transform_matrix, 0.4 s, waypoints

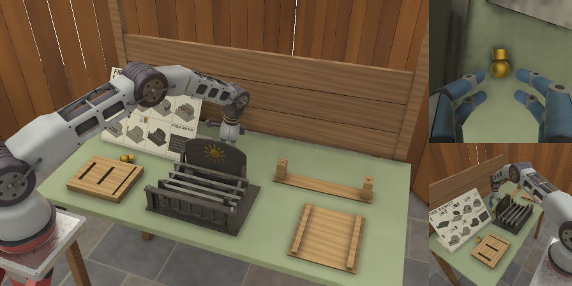R 871 -326 50, -4 14 -99, 97 25 0, 43, tips 18 -30 147, 18 30 146, -18 29 146, -18 -30 146. Base. Camera -332 -814 1057, 74 33 -59, 38 -92 -4
matrix: -0.246 0.969 -0.035 0.871 0.959 0.249 0.139 -0.326 0.143 0.000 -0.990 0.050; gripper: 0.043; thumb: 0.018 -0.030 0.147; index: 0.018 0.030 0.146; middle: -0.018 0.029 0.146; ring: -0.018 -0.030 0.146
base: 0.000 0.000 0.000

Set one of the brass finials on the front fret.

matrix: -0.233 0.972 -0.035 0.869 0.963 0.235 0.135 -0.324 0.139 -0.002 -0.990 0.020; gripper: 0.044; thumb: 0.018 -0.030 0.146; middle: -0.018 0.029 0.147
